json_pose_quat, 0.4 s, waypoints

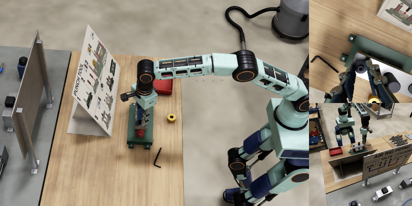R 678 61 1043, 0 1 -100, 60 -80 -1, 24. Base. Camera 739 1086 2410, -6 -63 -77, -100 0 8
{"arm": {"position": [0.678, 0.061, 1.043], "rotation": [0.006, -0.948, -0.319, 0.000], "gripper": 0.024}, "base": [0.000, 0.000, 0.000]}

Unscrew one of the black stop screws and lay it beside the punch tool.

{"arm": {"position": [0.679, 0.061, 1.043], "rotation": [0.005, -0.953, -0.303, -0.001], "gripper": 0.000}}
